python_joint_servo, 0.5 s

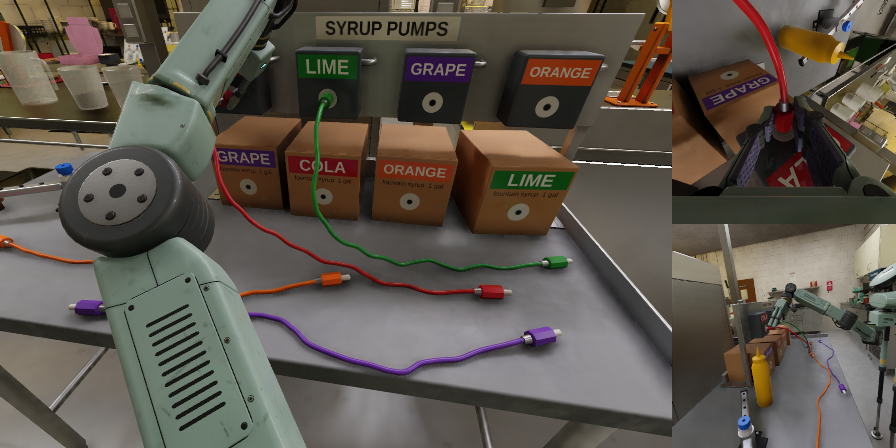R joints -57 117 70 56 -62 -100 11, 806 394 292, 31 62 -72, -7 77 64, 24. Torso joints 599. Camera 241 22 429, 79 20 -57, 25 -97 0
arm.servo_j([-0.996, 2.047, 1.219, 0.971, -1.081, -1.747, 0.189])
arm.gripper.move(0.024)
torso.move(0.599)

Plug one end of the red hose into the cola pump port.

arm.servo_j([-0.940, 2.037, 1.234, 0.893, -1.054, -1.692, 0.219])
arm.gripper.move(0.000)
